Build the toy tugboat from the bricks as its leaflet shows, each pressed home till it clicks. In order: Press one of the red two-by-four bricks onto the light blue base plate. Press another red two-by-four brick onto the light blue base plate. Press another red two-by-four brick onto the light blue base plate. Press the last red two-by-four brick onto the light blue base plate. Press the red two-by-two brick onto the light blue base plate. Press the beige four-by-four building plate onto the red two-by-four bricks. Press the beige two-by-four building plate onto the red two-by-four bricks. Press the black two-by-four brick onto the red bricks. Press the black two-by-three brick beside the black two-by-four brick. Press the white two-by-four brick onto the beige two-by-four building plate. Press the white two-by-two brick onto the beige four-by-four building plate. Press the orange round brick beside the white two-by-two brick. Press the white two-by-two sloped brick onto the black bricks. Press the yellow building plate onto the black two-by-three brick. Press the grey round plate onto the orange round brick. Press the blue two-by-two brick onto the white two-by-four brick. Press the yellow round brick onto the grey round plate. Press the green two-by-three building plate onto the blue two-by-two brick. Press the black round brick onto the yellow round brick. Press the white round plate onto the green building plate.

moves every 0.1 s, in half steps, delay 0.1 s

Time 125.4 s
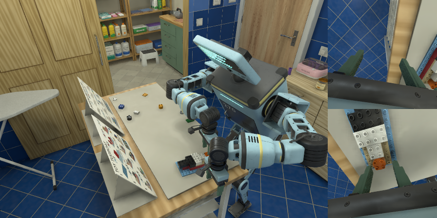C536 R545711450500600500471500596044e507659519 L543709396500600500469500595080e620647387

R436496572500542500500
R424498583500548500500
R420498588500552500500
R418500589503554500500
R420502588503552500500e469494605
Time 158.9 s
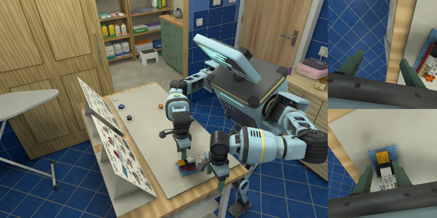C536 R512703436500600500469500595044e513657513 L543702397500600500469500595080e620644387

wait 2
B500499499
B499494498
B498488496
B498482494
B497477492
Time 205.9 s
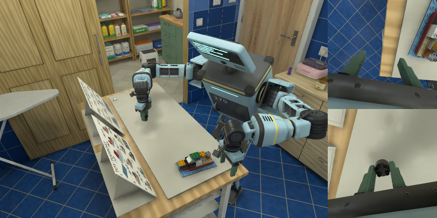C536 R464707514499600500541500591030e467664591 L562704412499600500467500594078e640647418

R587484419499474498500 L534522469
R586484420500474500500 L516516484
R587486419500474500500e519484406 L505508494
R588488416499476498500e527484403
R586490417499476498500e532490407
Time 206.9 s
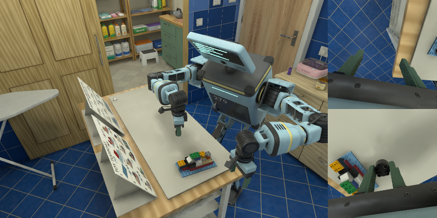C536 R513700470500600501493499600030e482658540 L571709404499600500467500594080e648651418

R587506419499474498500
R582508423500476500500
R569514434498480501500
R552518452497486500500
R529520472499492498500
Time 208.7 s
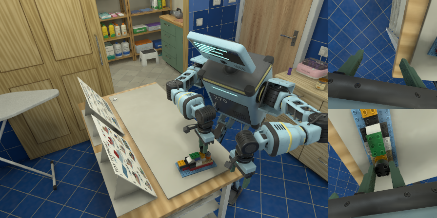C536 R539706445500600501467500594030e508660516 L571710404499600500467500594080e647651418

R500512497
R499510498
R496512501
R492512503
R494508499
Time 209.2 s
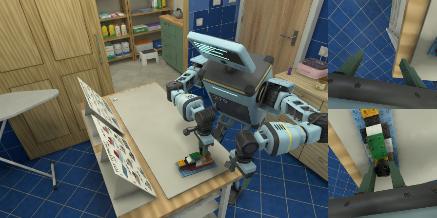C536 R539708445500600500467500594030e507661516 L571710404499600500467500594080e647651418

R499506496500500500500
R500502493 L499500498
R503502493
R502512496
R501522502
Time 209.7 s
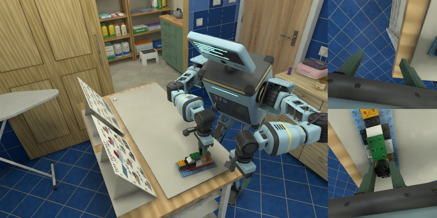C536 R539709444500600501467499594030e508661515 L570709404499600500467500594080e647651418

R501528502
R501528502
hold
hold
R501516502
R501504502
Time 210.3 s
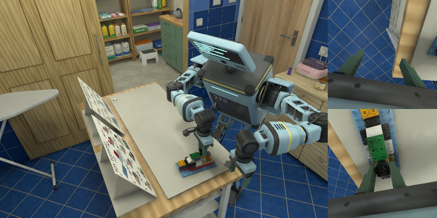C536 R539709444500600499467501594030e507662516 L571709405499600500467500594080e647651418

R501502502
hold
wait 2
R501502502500500500514
hold
hold
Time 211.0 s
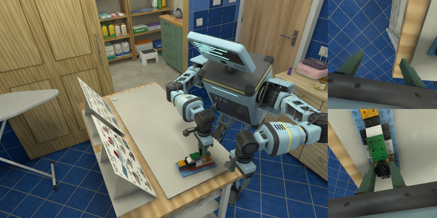C536 R539710444500600499467500594030e507662516 L570709404499600500467500594080e647651418

hold
hold
hold
R500498500
R500488500
R502476499
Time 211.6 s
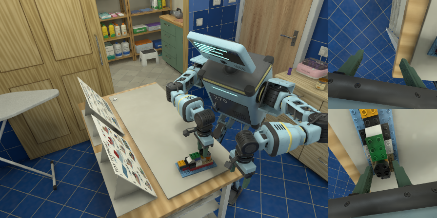C536 R539709445500600500467500594044e507661516 L570709404499600500467500594080e647651418

R502468499
R498464501
R491472511500502500500
R481484521500506500500
R466494541500512500500 L500500500
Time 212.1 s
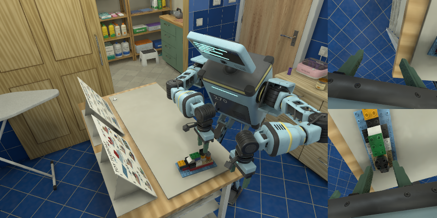C536 R538702446500600500467500594044e507658517 L571709404499600500467500594080e647651418

R451498559500516500507
R436500576502520499500
R429500587502524499500
R422502591500526500500
R423502593501526502500
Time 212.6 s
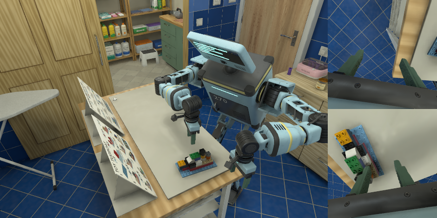C536 R522701465500600500485500599051e485659536 L571709404499600500467500594080e647651418

R423504593503528500500
R423506593502526499500
R423506593502526499500e453502604
R423504593500526500500
R422504591500526500500
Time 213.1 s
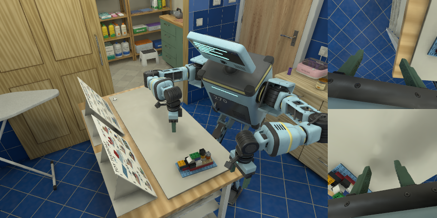C536 R501702490500600500510500599051e471661564 L570710404499600500467500594080e647651418

R422506591503526500500
R425508592503526500500
R425508592500526500500
R424506590500526500500
R424506590500526500500e509502599
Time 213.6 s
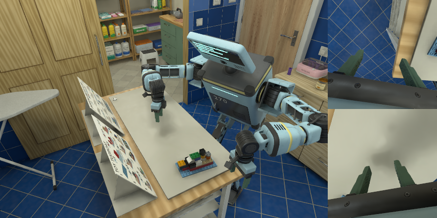C536 R482704512500600500532500595051e467664588 L571709404499600500467500594080e647651418

R423508593503526500500
R425508592503526500500
R424508590500526500500
R422508591500526500500
R422510591500526500500
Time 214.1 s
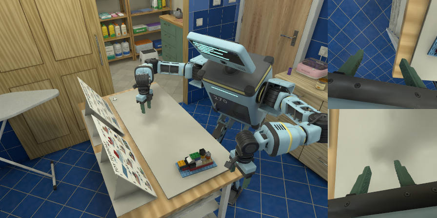C536 R458706539500600500556500583051e473666617 L571709404499600500467500594080e647651418

R424510590501526502500
R424510590501526502500
R422510591500526500500
R422510591500526500500
R424510590501526502500
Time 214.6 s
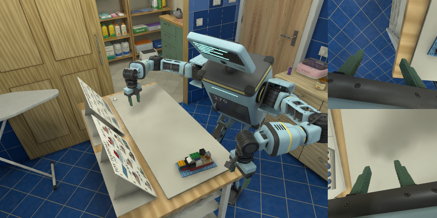C536 R439709562501600500573500568051e478667628 L571709404499600500467500594080e647651418

R424512590501526502500
R424514590500524500500
R424514590500524500500
R422516591501526502500
R423516588501526502500e490496485
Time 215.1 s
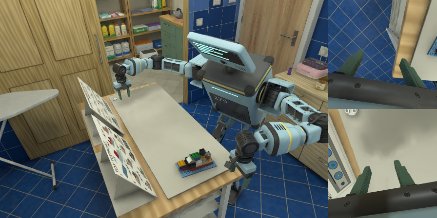C536 R416713589501600500588499547051e480667632 L571709404499600500467500594080e647651418

R427518583501524502500
R435518570500520503500
R447522557501518502500
R466518536501512502500
R481514518
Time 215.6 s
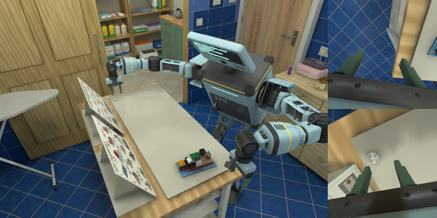C536 R399718609501600500596499528051e475668623 L571709404499600500467500594080e647651418

R492508506501502502500
R497504500
hold
hold
R493506490500498500500
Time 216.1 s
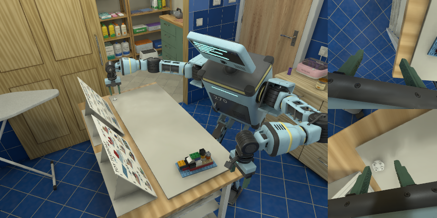C536 R398719611500600500596500526051e475668622 L571709404499600500467500594080e647651418

R487516482500496500500
R486528480
R491536487500498500500
R495536493
R499528498
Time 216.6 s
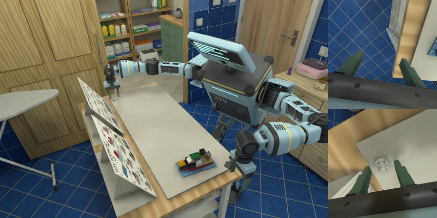C536 R395726607500600500596500529051e472670616 L571709404499600500467500594080e647651418

R500516500
hold
hold
R500500500500500500460
R500500500500500500460
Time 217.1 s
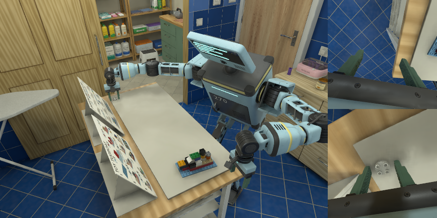C536 R395729607500600500596500529051e472671616 L571709404499600500467500594080e647651418

R500500500500500500460
R500500500500500500466
hold
hold
R500488497500498500500
R506478491
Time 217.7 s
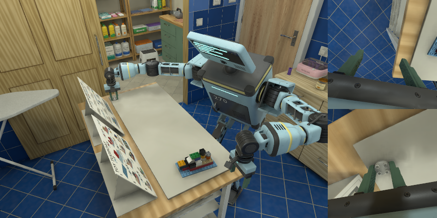C536 R395729607500600500596500529030e472671616 L571709404499600500467500594080e647651418

R520466476500494500500
R537458459500488500500
R552456439500482500500
R565462422499478498500
R573468412499476498500
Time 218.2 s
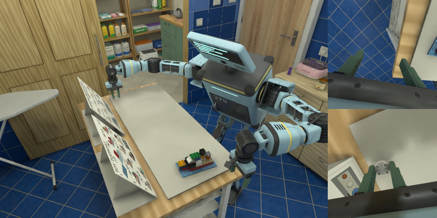C536 R402720598499600501593501537030e476668625 L571709404499600500467500594080e647651418

R575472408499474498500
R577476407500474497500
R575480405500474497500e497492495
R575482405499474498500e491492487
R574482407499474498500e488494479
